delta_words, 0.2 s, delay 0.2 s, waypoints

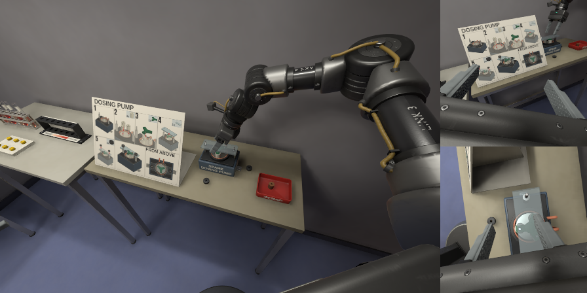R -18 456 485, -43 90 10, 21 -1 98, 65. L -549 385 190, 59 15 80, 73 34 -60, 110. Head -14 44. Camera 1468, 0 70 72, 100 0 0

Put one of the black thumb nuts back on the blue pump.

R left 36 down 35 near 61 tipnear 2 ccw 8 tipright 14 close 27 L away 1 ccw 1 E501500
